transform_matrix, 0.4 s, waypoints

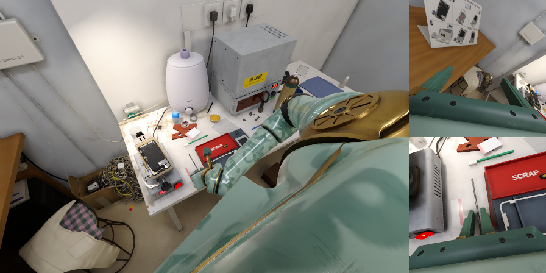R 350 -281 16, 61 -19 -77, -29 -96 0, 14. L 239 457 247, 91 -6 -41, 10 -93 36, 110. Base. Head -46 51. Camera 105 -55 656, 43 -45 -78, -72 -69 0
right matrix: 0.738 -0.292 0.608 0.350 -0.224 -0.956 -0.187 -0.281 0.637 0.002 -0.771 0.016; gripper: 0.014
left matrix: 0.400 0.100 0.911 0.239 0.367 -0.928 -0.060 0.457 0.840 0.358 -0.408 0.247; gripper: 0.110
base: 0.000 0.000 0.000
head: -0.807 0.896

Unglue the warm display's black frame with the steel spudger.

right matrix: 0.744 -0.292 0.601 0.351 -0.226 -0.956 -0.185 -0.281 0.629 0.002 -0.778 0.027
left matrix: 0.399 0.099 0.911 0.239 0.367 -0.928 -0.060 0.457 0.840 0.358 -0.407 0.247
head: -0.806 0.896
